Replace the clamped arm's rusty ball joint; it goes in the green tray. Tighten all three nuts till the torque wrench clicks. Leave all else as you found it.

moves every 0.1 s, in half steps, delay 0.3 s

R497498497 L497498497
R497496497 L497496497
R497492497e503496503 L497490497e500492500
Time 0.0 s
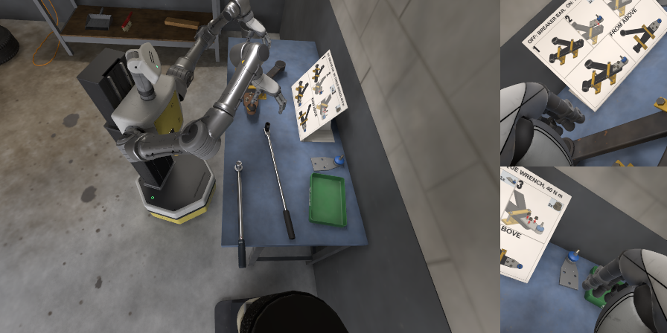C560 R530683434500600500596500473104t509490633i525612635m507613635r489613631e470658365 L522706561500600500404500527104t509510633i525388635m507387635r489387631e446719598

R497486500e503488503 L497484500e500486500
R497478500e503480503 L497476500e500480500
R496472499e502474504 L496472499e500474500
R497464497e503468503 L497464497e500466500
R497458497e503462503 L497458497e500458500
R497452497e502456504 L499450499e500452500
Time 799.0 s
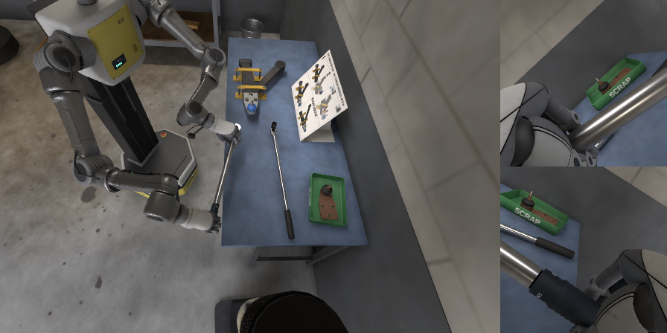C560 R485724314517598508597485481000t518543632i525561634m507555634r489560631e375698352 L500716400533594501407532519000t519449632i524441634m506452631r489451630e469683493

Rt495525489m500497499r499494497 Lt497480490 B527454527
Rt495525489 Lt497480490 B524459524
Rt495525489 Lt497480491m500501500 B521464520
Rt495525489r500495498 Lt497480491 B517470517
Rt495525489 Lt497480491 B514476514
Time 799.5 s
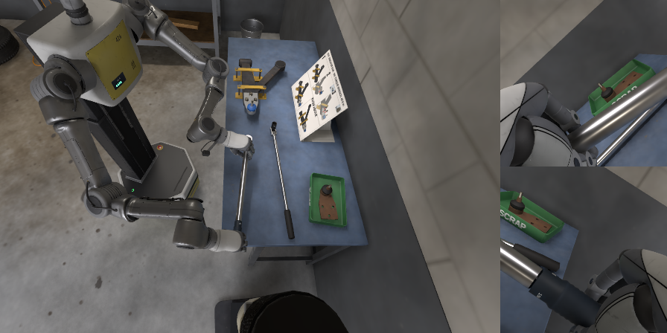C560 R507724300516598510598485492000t518543632i525561634m506555634r488560630e394698327 L513716386533594505406532510000t519450632i524441634m506452631r489451630e473683477

Rt494525489 Lt497480490 B510483510
Rt494525489 Lt497479490 B506489506
Rt494524489 Lt497479490
Rt494524489 Lt497480491r500501499
Rt494524489 Lt497480491m500501499
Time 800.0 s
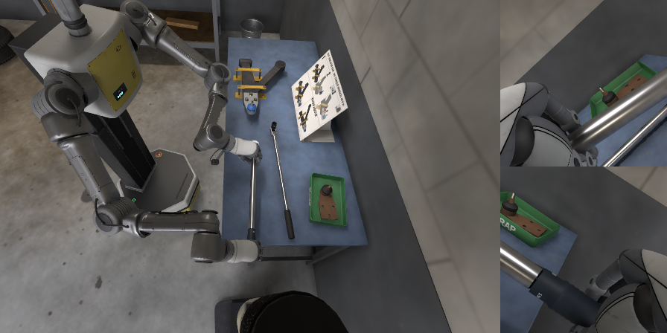C560 R517724294516598511599485496000t518543632i525561634m506555634r488560631e402698316 L520717381532594506405532506000t519450632i524442634m506452632r489451630e475683469

Rt494524489 Lt497480490
Rt493524489 Lt497479490r500501499
Rt493524489 Lt497479490
Rt493524489 Lt496480490
Rt493524489 L496490504t496480490
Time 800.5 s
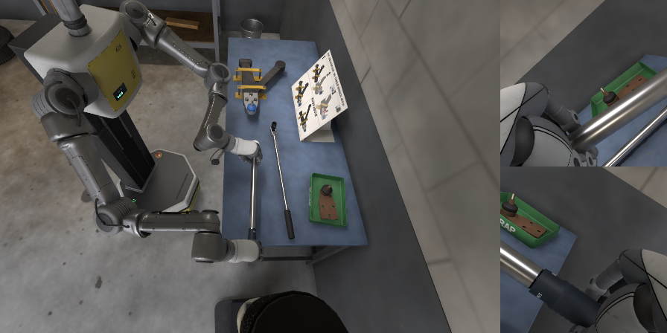C560 R517723295516598510599485496000t518543632i525561634m506555634r488560631e403698316 L520716381533594506405532505000t519450632i524442634m506452631r489451629e475683469

Rt493524489 Lt496480490r500499500
Rt493524489 Lt496479490
R497494503t492524489 Lt496480491
R497502503498500496500t492524489 L496500502499500501500t496480491r500499501
R497516503500502489500t492524490m500498499 L494512503500500506500t496480491
R496532504499502480500t492524490r501494497 L494528503500500508500t496479490
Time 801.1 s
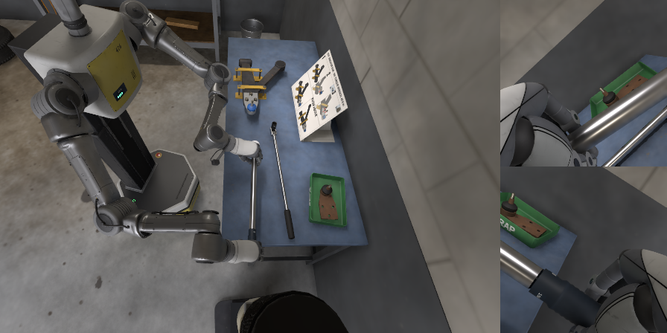C560 R517723294516598510599485496000t518543632i525561634m506555634r488560630e403698316 L520716381533594506406532505000t519450632i524442634m506452631r489451629e475683469

R497544503499502475500t492524490 L497538503500498508500t496479490
R497552503499504469500t491524489 L497548503500498511500t496479490r500501500
R497558503499504466500t491524489r500496498 L497554503502498513500t496479490e486516489
R496562502498504465500t491523489 L496556502500500514500t496479490e487516488
R497562503499504463500t491522490 L494558503500500514500t496479490e485516486
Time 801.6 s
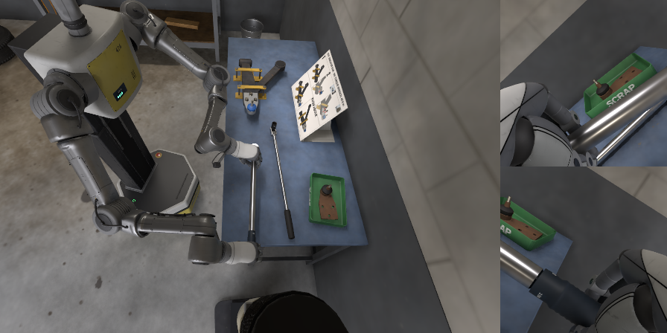C560 R518731294530595510596471495000t518543632i525561634m506555634r489559630e396707320 L519725381527596507404527505000t519450632i524442634m506452631r489450629e472687468

R496562504499504463500t491522490i498484493 L494556503500498514500t496479490e484516485
R496560504498504465500t491522490 L496554502500498511500t496479490r500501500e484514482
R496558502499504472500t491522490 L496550502500500508500t496479490e484514485
R497554503499502480500t491522490i497487495 L497548503499500504500t496479490e485514486
R497542503498502487500t491522490 L497538503t496479490r500499500e487512488
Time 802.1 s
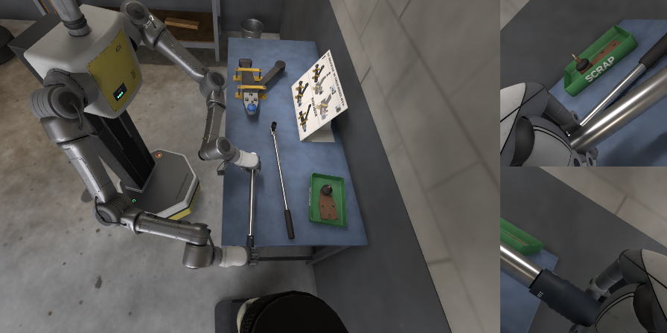C560 R519748294557582508582443492000t518544631i525560634m506554634r489558629e389717327 L519742381515598509401515504000t519450632i524442634m506452631r489451630e468692465

R496528504t491522490 L497528503t496479490e488510489
R496512504t491522490 L497512503t496479490e493506490
Rt491522490 Lt496479490r500501500e497500494
Rt491522490 Lt496479490
R499494504t491522490 Lt496479490
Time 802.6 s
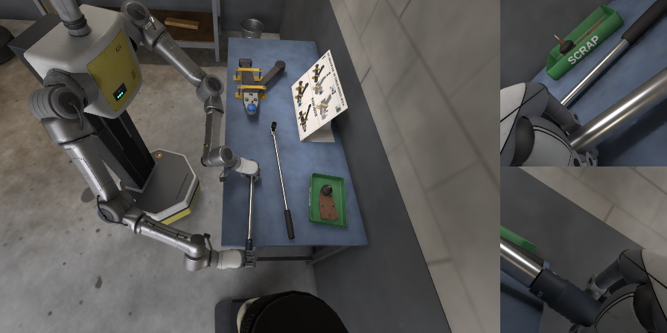C560 R519760294568574506574433490000t518544631i526560633m506554634r489558629e391719330 L519754381512599510401512504000t519450632i524442634m506452631r489450630e465695464

R499494504t491522490i497486494 Lt496479490r500499500
Rt494521492i497487495 Lt497480491i497522489
R496496504t495510497i499494498r500499500 L494498503499498501500t498490496i499511495
Rt500500499i500500501m500501500r500500501 L490498502496498504500t500501500i499500500m500499500r500501500
R493496504t500500499i501500500r500501500 L486496500495498506500i499499500r500501500
